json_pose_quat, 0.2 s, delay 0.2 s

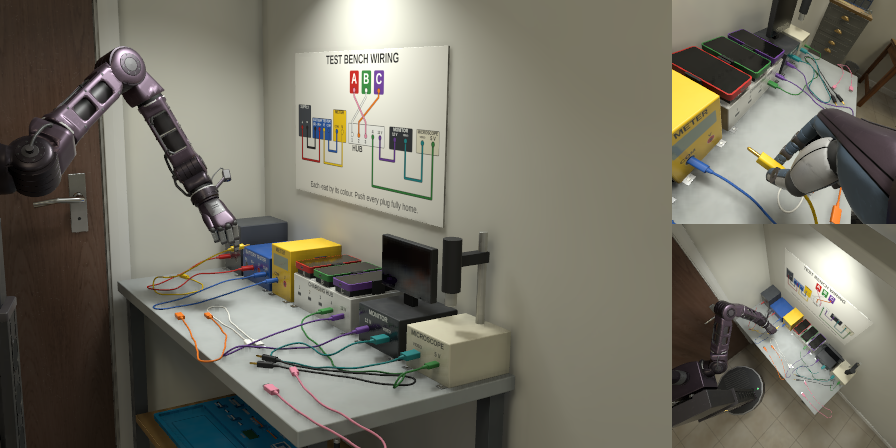R 212 -566 140, 21 -28 -94, -95 -30 -12, 0, tips 14 30 104, 13 48 106, 5 38 53, -9 36 47, -18 35 43. Base. Camera -1514 -351 523, 95 -25 -19, -26 -97 0
{"arm": {"position": [0.212, -0.566, 0.140], "rotation": [0.049, 0.787, -0.591, 0.170], "gripper": 0.000, "thumb": [0.014, 0.030, 0.104], "index": [0.013, 0.048, 0.106], "middle": [0.005, 0.038, 0.053], "ring": [-0.009, 0.036, 0.047], "little": [-0.018, 0.035, 0.043]}, "base": [0.000, 0.000, 0.000]}

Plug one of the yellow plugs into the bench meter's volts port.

{"arm": {"position": [0.194, -0.604, 0.063], "rotation": [0.034, 0.788, -0.592, 0.166], "thumb": [0.016, 0.048, 0.097], "index": [0.017, 0.028, 0.098], "middle": [0.005, 0.038, 0.052], "little": [-0.018, 0.034, 0.044]}}
